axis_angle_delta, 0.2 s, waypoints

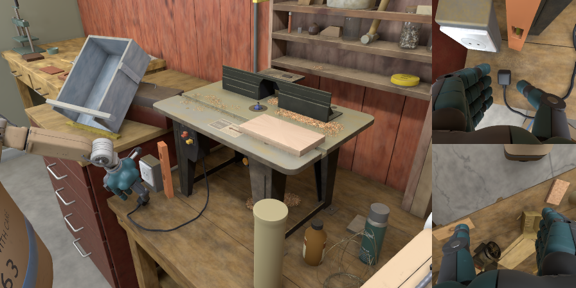R 663 -240 309, 0 0 -100, 0 100 0, 156, tips 0 -96 181, 43 93 184, 14 93 184, -14 93 184, -43 93 184. L 301 686 85, 32 30 -90, 55 -83 -8, 57, tips 0 43 180, 43 -40 184, 14 -40 184, -14 -40 184, -43 -40 184. Camera 306 -434 869, 24 84 -48, 95 -30 -5

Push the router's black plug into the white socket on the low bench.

right position: 0.0 0.0 0.0; rotation: -0.94 0.19 -0.29 0.1
left position: 0.1 0.1 -0.5; rotation: 0.14 -0.33 -0.93 0.6; gripper: 5.7; thumb: 0.0 0.0 0.0; index: 0.0 0.0 0.0; middle: 0.0 0.0 0.0; ring: 0.0 0.0 0.0; little: 0.0 0.0 0.0
